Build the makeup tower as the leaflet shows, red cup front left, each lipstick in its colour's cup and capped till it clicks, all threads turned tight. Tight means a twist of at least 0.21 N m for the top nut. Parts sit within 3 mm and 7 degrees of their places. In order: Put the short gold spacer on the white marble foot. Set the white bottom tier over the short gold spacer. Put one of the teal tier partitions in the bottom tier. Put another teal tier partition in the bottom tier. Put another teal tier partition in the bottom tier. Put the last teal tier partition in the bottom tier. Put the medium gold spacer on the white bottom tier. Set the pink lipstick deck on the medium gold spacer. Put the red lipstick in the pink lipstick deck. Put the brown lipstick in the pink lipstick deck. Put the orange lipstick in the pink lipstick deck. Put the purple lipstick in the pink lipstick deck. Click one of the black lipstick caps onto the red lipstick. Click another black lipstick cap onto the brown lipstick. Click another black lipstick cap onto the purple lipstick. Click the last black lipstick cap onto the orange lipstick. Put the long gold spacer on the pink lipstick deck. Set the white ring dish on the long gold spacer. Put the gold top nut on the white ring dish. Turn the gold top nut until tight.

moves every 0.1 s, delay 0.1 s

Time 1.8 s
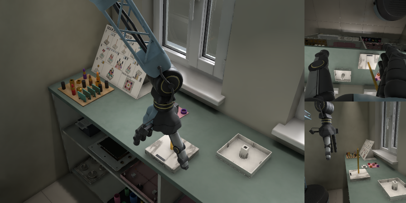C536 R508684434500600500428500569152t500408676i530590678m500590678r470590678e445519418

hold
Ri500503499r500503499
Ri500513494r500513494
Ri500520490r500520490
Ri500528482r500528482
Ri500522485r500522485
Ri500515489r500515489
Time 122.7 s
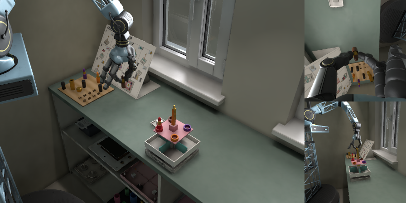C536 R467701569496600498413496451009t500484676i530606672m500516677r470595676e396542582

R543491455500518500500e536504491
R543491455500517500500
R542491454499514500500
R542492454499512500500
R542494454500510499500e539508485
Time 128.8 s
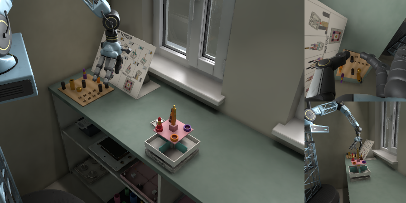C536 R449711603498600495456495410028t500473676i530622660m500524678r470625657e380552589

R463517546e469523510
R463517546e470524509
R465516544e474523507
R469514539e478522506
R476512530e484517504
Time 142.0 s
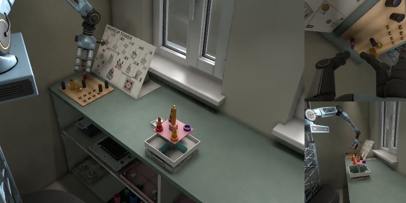C536 R402722646475597492510494401028t500473676i530625657m500524678r470624657e368567595

hold
R501500500501500500500
R500499500
R500501500
R501508499e499507502
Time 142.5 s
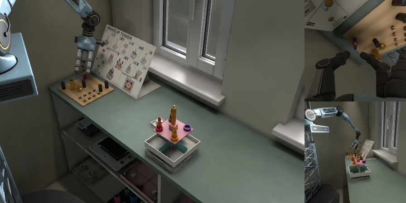C536 R401724647475596492512495401028t500473676i530625657m500524678r470624657e369570596

R501516498e500513503
R500523498e502517504
R500524499t500503500m500499501e504518504
R500519499t500506500m500496501e505514503
R500513500m500496500e502511502
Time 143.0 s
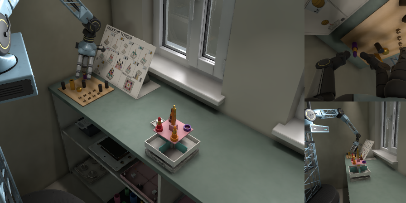C536 R401732647475596492512495401027t500473676i530625657m500524678r470624657e370576598

R500507500t500506500m500494500
R500504499t500506500m500494500
Rt500506500m500495500
Rt500506500m500494500
Rt500502499m500498499
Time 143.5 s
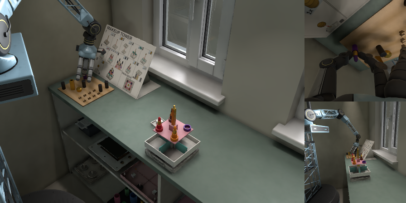C536 R401736647475596492512495401012t500482676i530625657m500517679r470624657e370580598

Rt500505497i500497502m500491496r500497502
R500498500t500509496i500493506m500484493r500493506
R501488499t500512495i500493506m500481492r500493506
R505478498i500492506r500492506
R520473490i500492506r500492506
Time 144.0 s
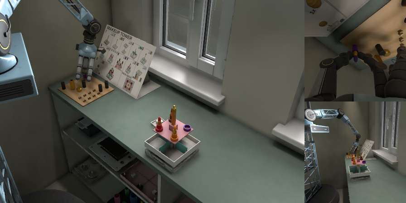C536 R402733647475596493512496401009t500483676i530618662m500515678r470618662e370578598

R538474482i500492506r500492506
R552477475i500492505r500492505e528481494
R555479471i500492505r500492505e531484494
R555482469i500492505r500492505e532486493
R555483468i500492505r500492505e533487492
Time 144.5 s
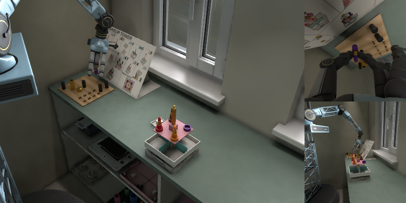C536 R424721635475596493512496401009t500483676i530607670m500515678r470606670e380567595

R555484466i500492504r500492504e532488491
R554484465e534489490
R554485464i500495502r500496502e534492490
R554486463i500496502r500496502e534492489
R553486463e533493488
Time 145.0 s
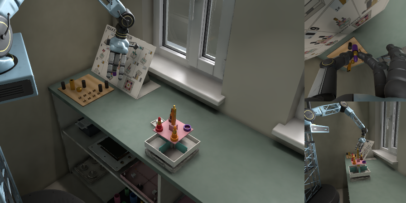C536 R452713617475596493512496401009t500483676i530597675m500515678r470597675e398561589

R551486461e533494487
R551487460e533495486
R551487459e534496485
R550487458e533496484
R549487457e533497483
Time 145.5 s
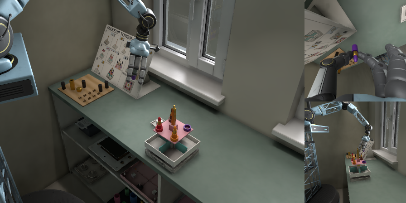C536 R479706596475596493512496401009t500483676i530594677m500515678r470595677e416557582

R548488457500500500500e533498482
R547489456e533499481
R546489454e533500480
R545489452e532501479
R544489452e531502479
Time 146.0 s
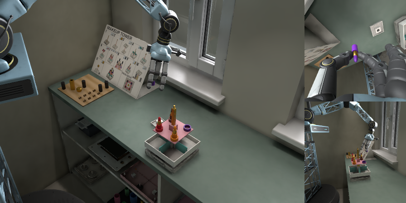C536 R503700572474596493512496401009t500483676i530594677m500515678r470595677e434556572

R543489451e531502477
R541490450e531502476
R540491448e530503475
R538492447e530504474
R537492445e529504472
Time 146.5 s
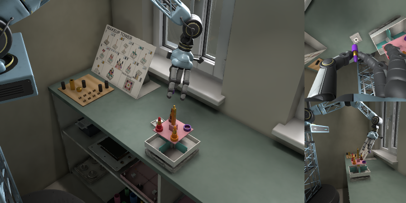C536 R525695546474596493512496401009t500483676i530594677m500515678r470595677e450557559

R534493444e528504471
R531494442e527504470
R526496440e525504470
R521498439e523503470
R509503441e518501474
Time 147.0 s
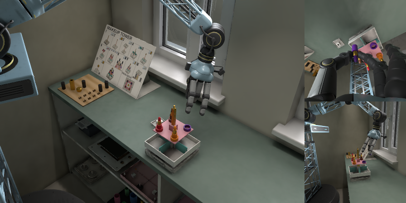C536 R541692515474596493512496401009t500483676i530594677m500515678r470595677e465560543

R497507447e512498480
R486510465
R483509482
R488506494
R495502499
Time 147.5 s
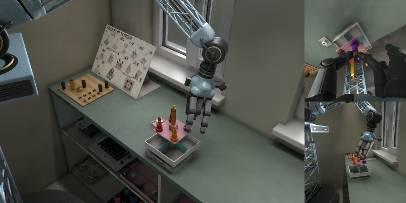C536 R537696496475596493512496401009t500483676i530594677m500515678r470595677e470559534

hold
hold
R500505500499500499500
R499510500498500499500
R499512500
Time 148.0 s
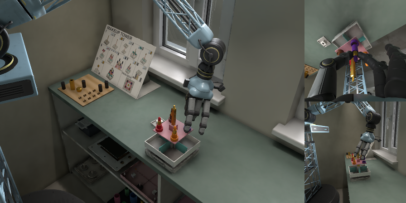C536 R537697495475597492512495401009t500483676i530594677m500515678r470595677e470559535

R500511501
R500511500500500499500
R499511500
R499507500
hold
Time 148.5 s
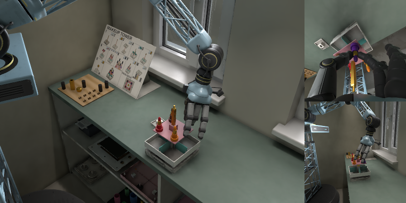C536 R537703496476597491512494401009t500483676i530594677m500515678r470595677e471562536

hold
R500500500
Rt500509497m500487495
R500499500t500503499m500496499
Rt500499500m500501500
hold
R500501500t500499500
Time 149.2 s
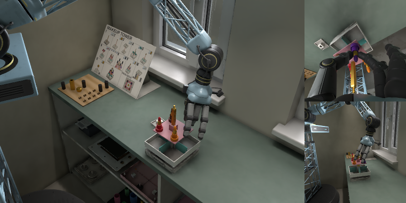C536 R537703496476597491512494401011t500482676i530594677m500517678r470595677e471563536

Rt500499500m500500499
Rt500497500m500502500
Rt500492500i500510495m500507500r500510495
Ri500517491m500507500r500517491
Rt500495500i500517491m500504500r500517490
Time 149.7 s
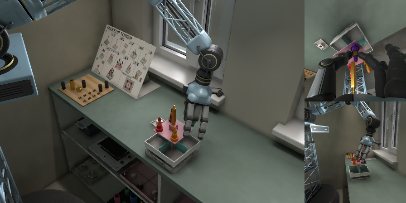C536 R537703496476597491512494401017t500479676i530596676m500519678r470596676e471563536

Ri500516489r500516489
R500495500i500513490r500514490
R500485500i500510492r500512491
R500472501t500497500i500508493m500503500r500508494
R499459502t500496500i500505496m500504500e487475503
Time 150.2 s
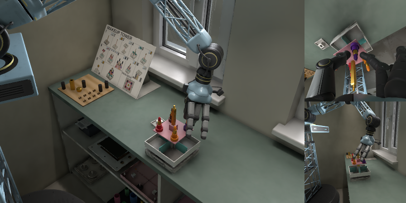C536 R537701496476597491512494401026t500474676i530620661m500524678r470621660e470561536

R496455512500499499500r500501499e480470509
R488461530501498498500r500501499e472469517
R480473546501498498500
R474486553500498498500r500502498
R471497555500498498500
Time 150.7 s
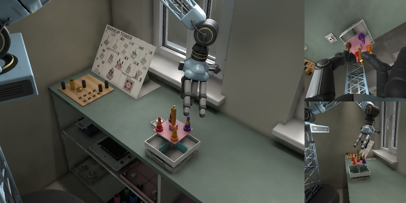C536 R532682507480598492514495401033t500470676i530625657m500527678r470623659e458546542

R470504555500498498500
R468507553501498498500
R466510552501498498500r500503497e468496526
R465512550501498498500e468498526
R464514550e469500525
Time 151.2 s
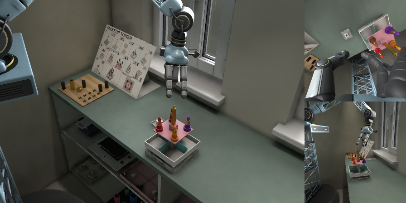C536 R517683535484598492517494402034t500470676i530625657m500528678r470623659e441540556

R463515548501499498500e469499522
R461516546501498498500
R460517546501498498500
R459518545501498498500
R459519543501498498500
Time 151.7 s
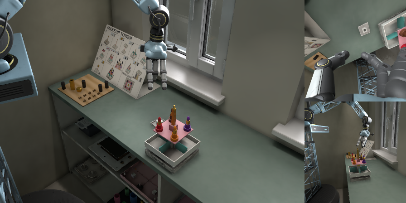C536 R497691561488599492520495402034t500470676i530625657m500528678r470622659e425540568

R457519541501498498500e468506520
R456520540501499498500
R455521539501499498500
R456522538501499498500
R454522536501498498500
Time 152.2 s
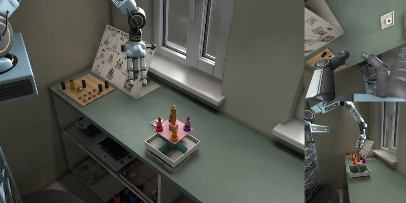C536 R475702583492599493522495403034t500470676i530625657m500528678r470622659e408543578

R453523535501498497500
R452523533501498497500e465513515
R452524531501498498500e466514514
R451526530502498498500e466516513
R453526527502498498500e467516512
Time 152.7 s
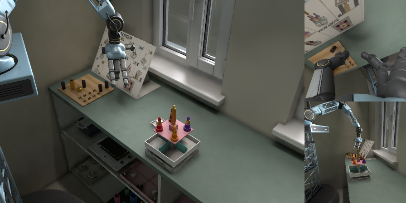C536 R450715601496600494525495403034t500470676i530625657m500528678r470622659e391550587

R456525523501499497500e470516510
R463523519501499498500e476514508
R474520512501498498500
R485514506
R493507502
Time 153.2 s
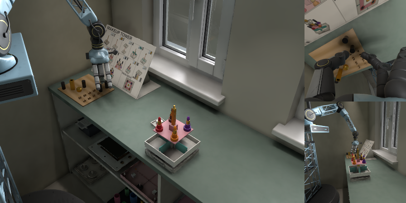C536 R430727613500600495528495404034t500470676i530625657m500528678r470622659e376559592

R499502500501500500500
hold
hold
R500506500
R500514500
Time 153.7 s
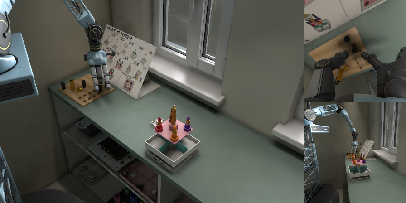C536 R428729613501600496528496404034t500470676i530625657m500528678r470622659e376559592

R500519500
R500519501t500503500m500498500r500502498
R500515500t500506500m500495500
R501511499
R500506500t500506500m500495500
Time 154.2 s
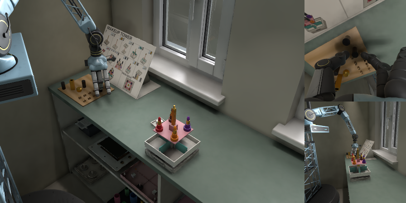C536 R428738614501600496528496404030t500472676i530625657m500526678r470622660e379566595

R500503500t500506500m500495500
Rt500506500m500495500
Rt500506500m500495500
Rt500504498m500495498
Rt500510495i500497503m500483493r500500499
